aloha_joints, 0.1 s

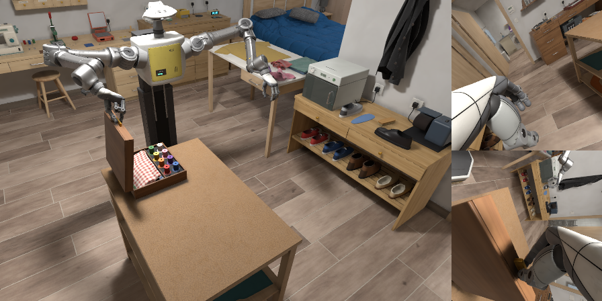R joints 58 102 -50 108 124 -49 -89, 613 -477 358, 64 -14 -75, 2 99 -16, 0, tips 17 39 134, 18 58 135, 7 49 68, -11 47 60. L joints 41 103 -68 122 42 -30 73, 564 497 193, 9 -6 -99, -99 -9 -9, 50, tips 13 -18 134, 25 -83 136, 7 -83 135, -11 -84 131. Torso joints 725. Base. Camera 1834 -769 1054, -65 48 -59, 58 82 2
[0.717, 1.796, -1.187, 2.122, 0.732, -0.521, 1.271, 0.48, 0.013, -0.018, 0.134, 0.025, -0.083, 0.136, 0.007, -0.083, 0.135, -0.011, -0.084, 0.131, 1.009, 1.780, -0.866, 1.885, 2.156, -0.861, -1.545, 0.00, 0.017, 0.039, 0.134, 0.018, 0.058, 0.135, 0.007, 0.049, 0.068, -0.011, 0.047, 0.060, 0.725, 0.000, 0.000, 0.000]

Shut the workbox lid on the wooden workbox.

[0.716, 1.797, -1.187, 2.122, 0.732, -0.520, 1.272, 0.48, 0.013, -0.018, 0.134, 0.025, -0.083, 0.135, 0.007, -0.084, 0.136, -0.011, -0.084, 0.131, 1.012, 1.780, -0.868, 1.899, 2.134, -0.861, -1.527, 0.00, 0.019, 0.058, 0.127, 0.021, 0.039, 0.127, 0.007, 0.049, 0.067, -0.011, 0.047, 0.060, 0.725, 0.000, 0.000, 0.000]
